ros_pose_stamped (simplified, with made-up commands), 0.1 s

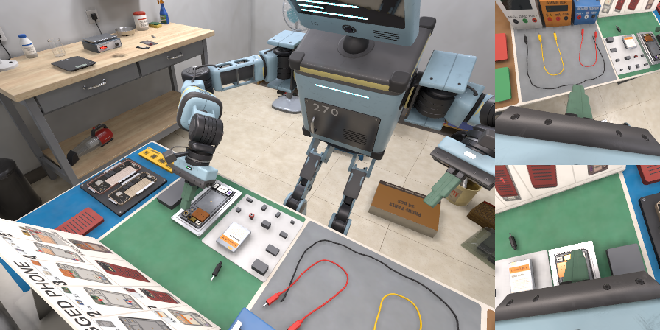R 674 -205 910, 51 -1 -86, -1 -100 0, 0. L 457 305 1042, 58 -27 -77, -44 -90 -1, 0. Base. Camera 984 209 1452, -63 -44 -64, -57 82 0
right_pose: {position: {x: 0.6742, y: -0.2050, z: 0.9103}, orientation: {x: 0.965, y: -0.006, z: 0.264, w: 0.003}}
right_gripper: {position: 0.0000}
left_pose: {position: {x: 0.4566, y: 0.3052, z: 1.0421}, orientation: {x: 0.917, y: -0.211, z: 0.331, w: 0.073}}
left_gripper: {position: 0.0000}
base: {forward: 0.0000, left: 0.0000, turn_left: 0.000}

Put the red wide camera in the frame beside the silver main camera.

right_pose: {position: {x: 0.6557, y: -0.1767, z: 0.9193}, orientation: {x: 0.965, y: -0.006, z: 0.263, w: 0.003}}
right_gripper: {position: 0.0001}
left_pose: {position: {x: 0.4567, y: 0.3053, z: 1.0417}, orientation: {x: 0.917, y: -0.211, z: 0.331, w: 0.073}}
base: {forward: -0.0001, left: 0.0000, turn_left: 0.000}
